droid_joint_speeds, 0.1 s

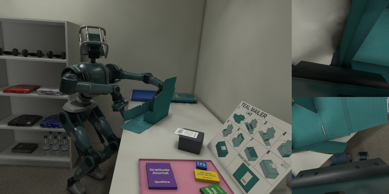R joints 96 47 -104 125 -103 61 -94, 406 -97 27, 24 29 -93, -4 -95 -31, 0. L joints 84 33 -86 76 96 -102 42, 491 194 21, -29 0 -96, -2 -100 0, 9. Torso joints 259. Base. Camera 1107 -1132 502, -45 86 -25, 87 48 7

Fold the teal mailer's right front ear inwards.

[-0.13, -0.36, 0.18, -1.02, 0.90, 0.08, -1.00, 1.00, 0.00, 0.00, 0.00, 0.00, 0.00, 0.00, 0.00, 0.94, 0.000, 0.000, 0.000, 0.00]
